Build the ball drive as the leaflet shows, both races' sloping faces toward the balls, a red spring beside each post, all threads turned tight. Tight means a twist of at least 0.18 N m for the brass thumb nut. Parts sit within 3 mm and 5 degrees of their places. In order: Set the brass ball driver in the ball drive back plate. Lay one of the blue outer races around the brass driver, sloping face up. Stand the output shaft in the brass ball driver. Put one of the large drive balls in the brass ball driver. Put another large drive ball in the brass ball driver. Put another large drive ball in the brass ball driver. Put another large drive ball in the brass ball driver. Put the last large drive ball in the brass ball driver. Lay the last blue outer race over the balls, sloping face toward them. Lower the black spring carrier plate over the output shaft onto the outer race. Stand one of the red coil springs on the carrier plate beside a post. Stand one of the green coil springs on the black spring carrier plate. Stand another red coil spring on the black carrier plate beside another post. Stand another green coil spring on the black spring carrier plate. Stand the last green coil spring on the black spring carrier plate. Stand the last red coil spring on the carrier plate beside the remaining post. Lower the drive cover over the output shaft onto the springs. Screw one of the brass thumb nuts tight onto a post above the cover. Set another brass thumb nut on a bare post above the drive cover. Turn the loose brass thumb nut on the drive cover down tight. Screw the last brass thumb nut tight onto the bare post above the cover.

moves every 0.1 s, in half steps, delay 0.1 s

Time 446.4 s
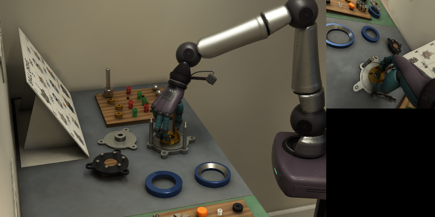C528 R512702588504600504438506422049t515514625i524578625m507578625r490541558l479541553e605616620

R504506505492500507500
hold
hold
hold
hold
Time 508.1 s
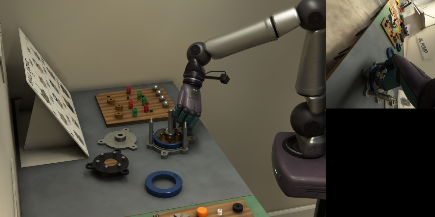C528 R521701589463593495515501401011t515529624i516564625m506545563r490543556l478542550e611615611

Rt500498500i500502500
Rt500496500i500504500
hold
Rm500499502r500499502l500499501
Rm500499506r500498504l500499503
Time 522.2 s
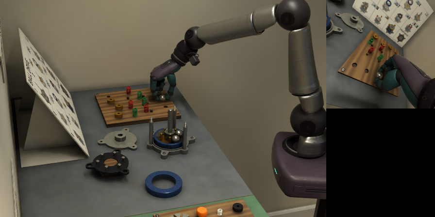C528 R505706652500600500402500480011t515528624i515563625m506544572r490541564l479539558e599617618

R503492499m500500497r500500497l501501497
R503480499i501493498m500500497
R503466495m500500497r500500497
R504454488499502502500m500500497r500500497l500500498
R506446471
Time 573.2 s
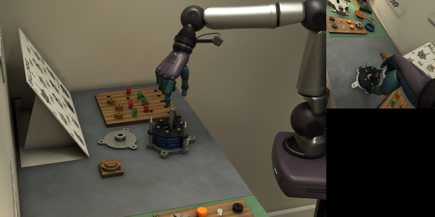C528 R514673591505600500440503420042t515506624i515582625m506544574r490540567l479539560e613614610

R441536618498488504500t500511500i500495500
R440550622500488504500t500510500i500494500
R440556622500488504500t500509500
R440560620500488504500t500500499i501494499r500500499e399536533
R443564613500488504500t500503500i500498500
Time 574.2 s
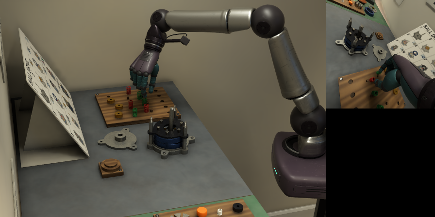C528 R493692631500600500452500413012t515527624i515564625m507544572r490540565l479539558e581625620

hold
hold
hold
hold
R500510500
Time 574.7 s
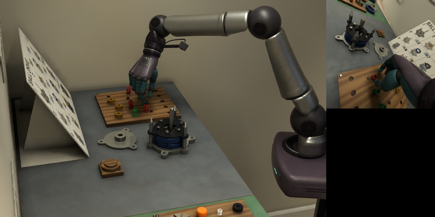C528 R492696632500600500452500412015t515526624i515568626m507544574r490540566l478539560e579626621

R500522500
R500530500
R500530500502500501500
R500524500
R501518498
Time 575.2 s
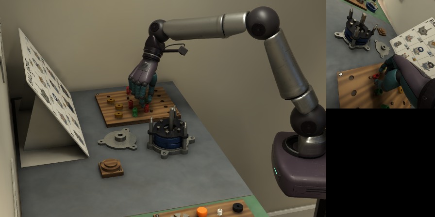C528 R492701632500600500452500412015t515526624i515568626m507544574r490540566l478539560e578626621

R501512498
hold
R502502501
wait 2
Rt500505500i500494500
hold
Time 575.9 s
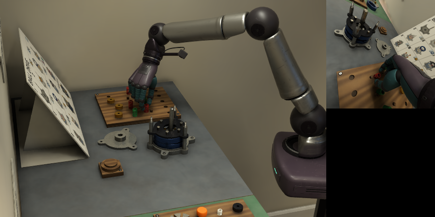C528 R492703632500600501452501412015t515526624i515568626m507544574r490540566l478539560e578627621

Rt500505500i500494500
Rt500504500i501493500
Rt500504500i501494500
Rt500504500
Rt500502499i500496498
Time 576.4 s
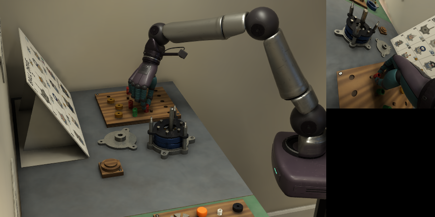C528 R492703632500600501452501412005t515531625i516560626m506544574r490540566l478539560e578627621

Rt501507498i501492497m500500498r500500498l500500498
R503494499m500500497r500500497l501500497
R503486499t501508498
R504474497i501493498m500500497r500500497l501501497
R503464495m500500497r500500497
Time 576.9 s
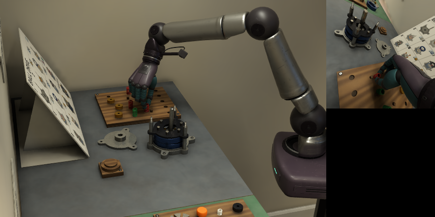C528 R492702632500600500452501412004t515532624i516558625m507544572r490540564l479539557e578626621

R506454485499498502500m500500497l500500498
R508446472499494502500m500500497r500500497l500500498
R515442449500492500500
R520442423500488500500m500500497r500501498l500501498
R526444399500484500500
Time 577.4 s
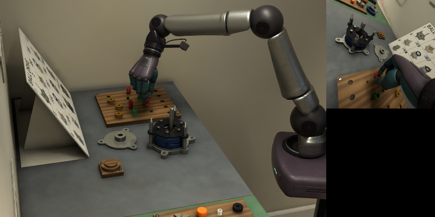C528 R493693628500600500454500411004t515532624i516558626m507544568r490540560l479540554e581624619

R530452382500480500500
R531460376498480499500m500500498r500501499l500501499
R531464372498478499500
R531468376498480499500e528488467
R530476382500480500500r499501499
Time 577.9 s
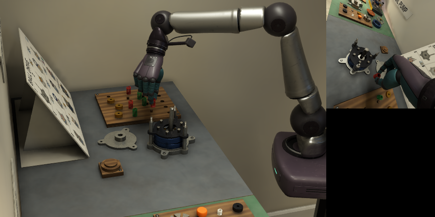C528 R498684605500600500465500406004t515532624i516558626m507544565r490541558l478541552e589620613

R527488401500484500500
R521508425500488500500
R514522451
R509528473497496501500
R505524487
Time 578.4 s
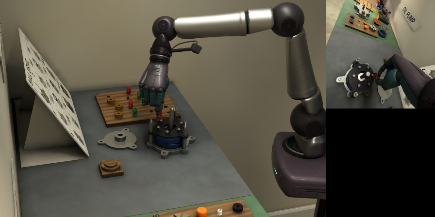C528 R502683586500600500475500403004t515532624i516558626m507544564r490542557l478542552e593619609

hold
hold
hold
hold
R501502503
R501506503
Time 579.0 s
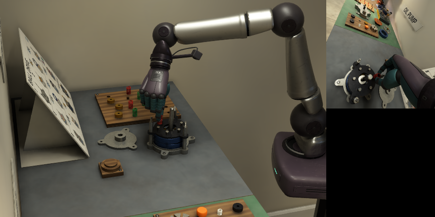C528 R503686584500600499476499403004t515532624i516558626m507544564r489542557l478542552e592619609

R501508503
R502510501
R502508501
R504510502
R504510502
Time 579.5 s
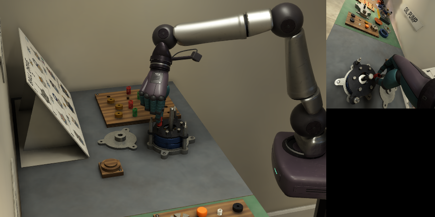C528 R503688584500600499476499403004t515532624i516558626m507544564r489542557l478542552e592619609

R502512501
R502512501
R502514501
R502510501
hold
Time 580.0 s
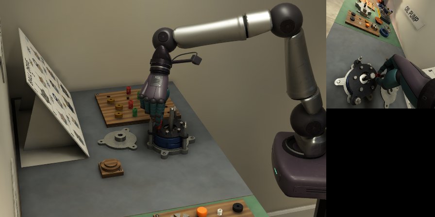C528 R503691584500600499476499403004t515532624i516558626m507544564r489542557l478542552e591619609

hold
hold
Rt501506499i501495499
Rt500502500i500498500
Rt500499500i500501500
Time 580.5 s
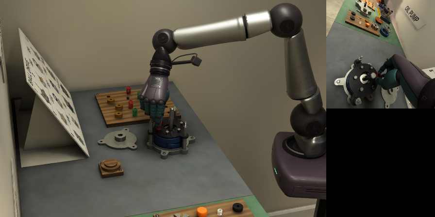C528 R503691584500600499476499403004t515532624i516559626m507544564r489542557l478542552e591619609

Rt500496500i500503500
Rt500495499i500504499
Rt500496500
Rt500499500i499504500m500500502r500500502l500499502
Rm500500504r500500504l500498504
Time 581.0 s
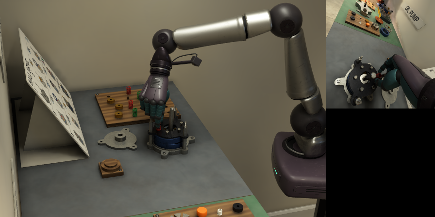C528 R503691584500600499476499403011t515528624i516563625m507544564r489542557l478542552e591619609

R503496504r500499504l500500504
R503486504m500498505l501499504
R501470503m499500506r500500502l501499504
R499454506502502501500r500500502
R495440513502506501500r500500502
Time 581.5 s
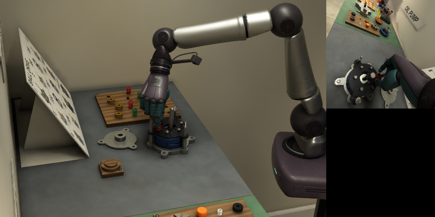C528 R503690584500600499476499403011t515528624i515566626m507543570r490541562l478540557e592619609

R488434532500518500500m500500502r500500502
R478436550500528500500
R469458567500538500500r500500501
R464484581500544500500r500499501
R461510588500548500500
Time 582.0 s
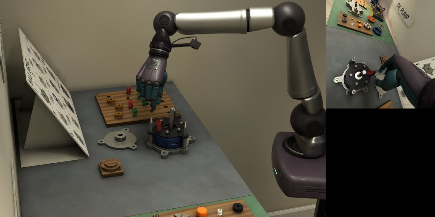C528 R499678593500600500461500408011t515528624i515566626m506543574r490541565l479539559e593619610

R459526591500550500500r500499501
R458536593500552500500
R458538593502552501500
R458540593502552501500
R460540590502550501500
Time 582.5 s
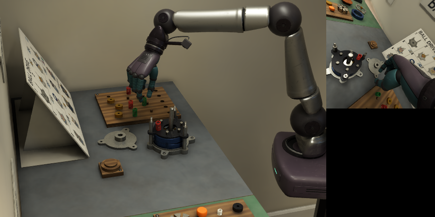C528 R491683609500600500434500424011t515528624i515566626m506543574r490540566l479539559e591620612

R466544577502544501500e473512499
R473546560500534500500
R483546541500522500500
R491540525502512501500
R498528512502506501500
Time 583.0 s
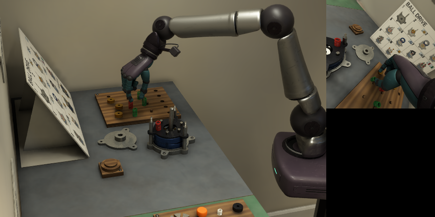C528 R484692623501600500416501446011t515528624i515566626m506543574r490540566l479539559e586622612

R500516504
hold
hold
hold
R502510501t500497500i500503500
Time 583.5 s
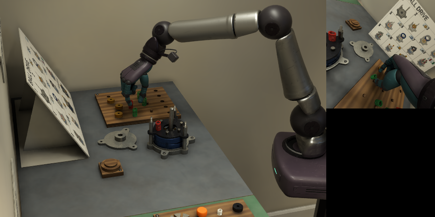C528 R483696625500600501415501448011t515528624i515566626m506543574r490540566l479539559e585622612

R503522499499500502500
R503530499
R503530499497500501500
R500526500
R500520500
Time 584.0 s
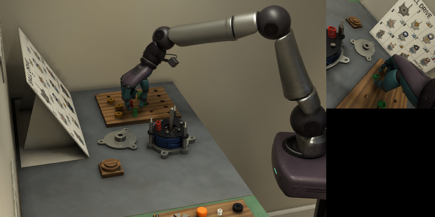C528 R483700624500600500415500448016t515525624i515568626m506543574r490540566l479539559e584623613

hold
R502506501
hold
hold
hold
Rt500506500i500493500
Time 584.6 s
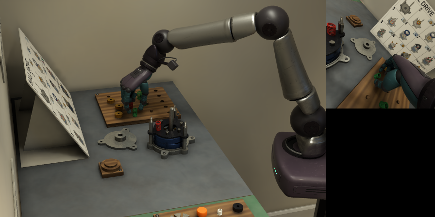C528 R483703624500600500415500448016t515525624i515568626m506543574r490540566l479539559e583623613

hold
Ri500493500
Rt500504500i501493499
Rt500504500
Rt500504500
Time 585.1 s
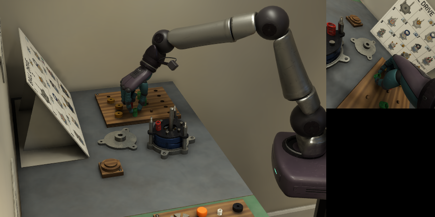C528 R483703624500600500415500448006t515531625i516560626m506543574r490540566l479539559e583623613

Rt500503499i500496499
Rt501507498i501492498m500500497r500500497l500500498
R502498501l501500497
R503490499t501508498i502491498m500500497
R503478499i501492498m500500497r500500497l501501497
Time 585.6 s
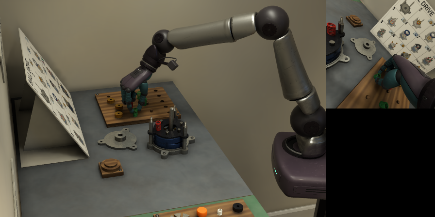C528 R483702624500600500415500448004t515532625i516558626m506543571r490540563l479539557e583623613

R504466497m500500497
R505456494m500500497r500500497l500500498
R512444486500502500500m500500497r500501497l500500498
R518430474
R530418450500504500500m500500497l500501498
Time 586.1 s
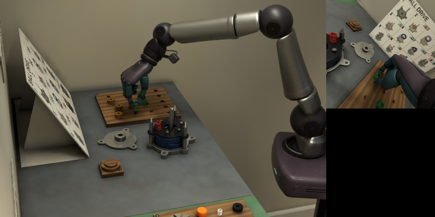C528 R484695623500600500414500448004t515532625i516558626m506544568r490540559l479540554e586622612

R543412427500504500500
R555416407500504500500m500501498r500501499l500501499
R562424395500506500500
R566432388500506500500
R567442384500506500500
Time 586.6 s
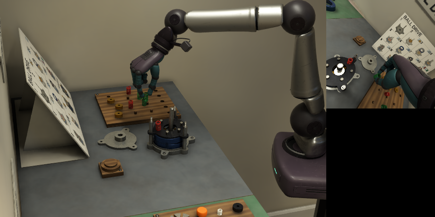C528 R493679607500600500413500451005t515532625i516558626m506545565r490542558l478541552e600617608

R571458381498506499500
R570480383498506499500
R563516397500506500500
R550548418
R535566446
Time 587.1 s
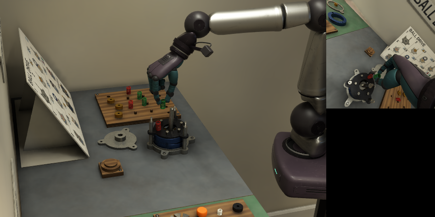C528 R506675584500600500411500455005t515532625i516558626m506545565r490542558l478541552e616614608

R520566470
R511554488
R505542496
R503526499
hold
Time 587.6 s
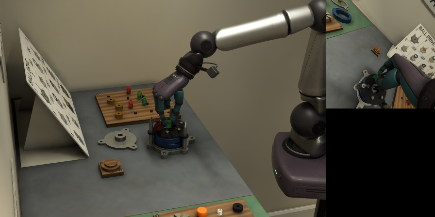C528 R509686578500600500411500455005t515532625i516558626m506545565r490542558l478541552e617614609

hold
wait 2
R501502503
R499504502
R499506502
R502508501
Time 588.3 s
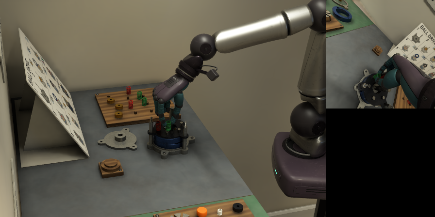C528 R509688578500600500411500455005t515532625i516558626m506545565r490542558l478541552e616614608

R502510501
R502512501500502500500
R501514503
R504514502
R504510502
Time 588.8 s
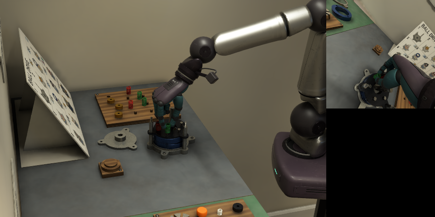C528 R509690578500600500410500456005t515532625i516558626m506545565r490542558l478541552e616614608

hold
hold
hold
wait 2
Rt501506498i501494498
Rt500502499i500498499
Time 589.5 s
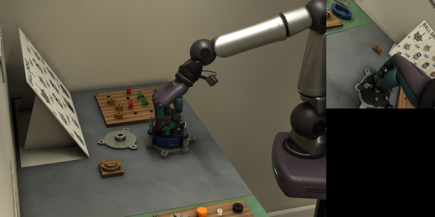C528 R509691578500600500410500456005t515532625i516558626m506545565r490542558l478541552e616614608

Rt500499500i500501500
Rt500497500i500503500
Rt500495500i499505500
Rt500494500i499508499m500498503r500500502l501498502
Rt500499500i499505499m500499505l501498503
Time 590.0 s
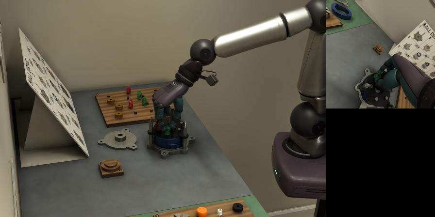C528 R509691578500600500410500456009t515529624i516561626m506545565r490542558l478541552e616614608

Rm500500505r500499506l501499506
R501496503m500500503l500500505
R501486503i500499500m500500502r500499505
R501472503m500500502r500500502l500500502
R502454501m500500502r500500502
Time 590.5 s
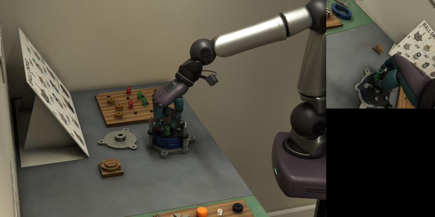C528 R509690578500600500410500456012t515528624i515566625m507543570r490540565l479539559e616614608

R500438504500498500500m500500502
R493422517502496501500m500500502
R486414536503492504500m500500502
R469434567506486505500
R457464595510480507500
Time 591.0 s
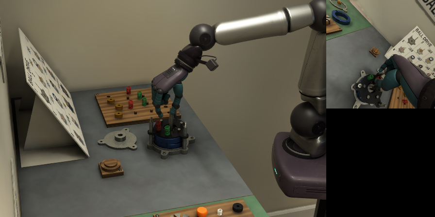C528 R508679580499600501411500454011t515528624i515566625m507543573r490541566l479539559e618614609

R445500613511476508500
R440522622512474511500
R441536625512474511500
R440540627514474512500e422514502
R440542627514474512500e417518508
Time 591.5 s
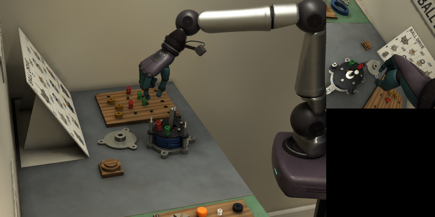C528 R497677601493599508419499441011t515528624i515566625m507543573r490541566l479539559e608615608

R441544625514472512500e412522517
R441544625514472512500e411528528
R445546622512474511500e413532536
R453546602511478510500
R465548579507484508500
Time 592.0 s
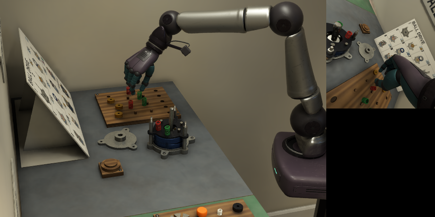C528 R483687629483597515433500426011t515528624i515566625m507543573r490541566l479539559e588621613

R478546550506490505500
R490542528503494504500
R495528513
hold
hold
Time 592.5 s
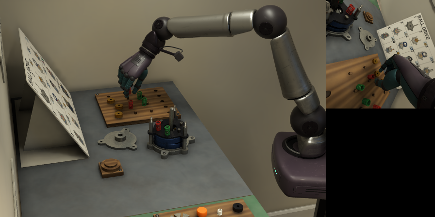C528 R479695637479596517438500422011t515528624i515566625m507543573r490541566l479539559e582624617

hold
hold
R502512501t500497500i500502500
R502524501502500501500
R502532501i500502500
